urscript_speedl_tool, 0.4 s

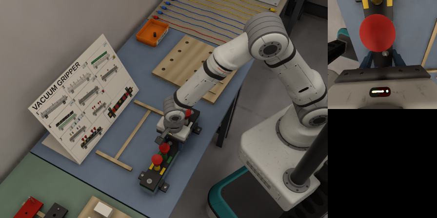R 33 1115 647, 0 100 0, -88 0 47, 56. Base. Camera 1177, 0 81 59, 100 0 0

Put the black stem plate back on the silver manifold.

speedl(in_tool([0.000, 0.001, 0.011, 0.00, 0.00, 0.00]), a=5)
rq_move(149)
set_base([0.000, 0.000, 0.000])
